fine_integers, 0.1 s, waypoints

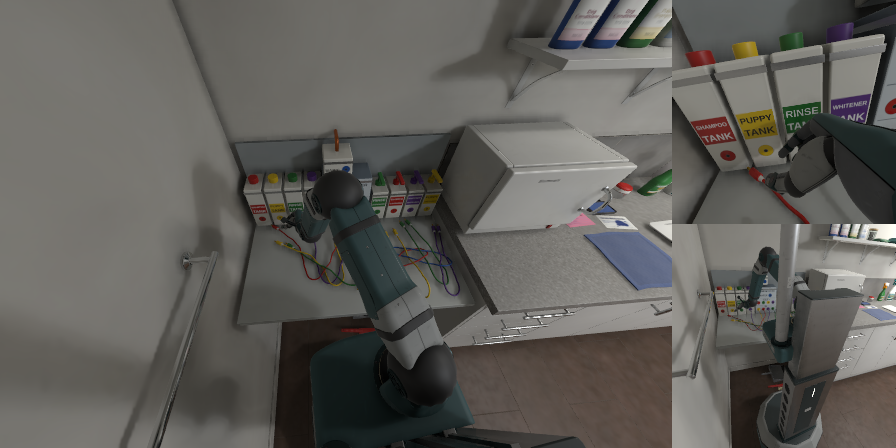R 678 266 931, 32 69 -65, 90 -43 -2, 15, tips 15 25 125, 16 68 125, 6 43 74. Base. Head -10 49. Camera 17 160 1661, 64 -11 -76, -17 -99 0
67796,26594,93119,-21201,-13189,-9605,1549,1498,2538,12467,1565,6837,12524,612,4337,7418,0,0,0,-1690,8608

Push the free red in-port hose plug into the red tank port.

69024,25833,92359,-21279,-13038,-9740,1531,1515,2529,12465,1469,6801,12598,575,4353,7380,1,0,-1,-1712,8611
